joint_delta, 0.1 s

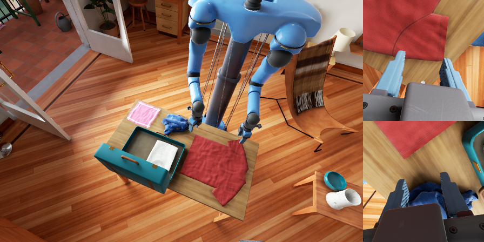R joints -26 -15 117 -3 -96 -41, 337 -101 133, 11 0 -99, 91 -39 10, 50. L joints 7 -29 126 1 -91 -74, 278 236 130, 10 -1 -99, -91 -40 -9, 55. Torso joints 802. Base. Camera 1011 34 1310, -50 -17 -85, -39 92 4

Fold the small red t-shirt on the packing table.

R453518460501512473497 L510482478492532409500 B500500500
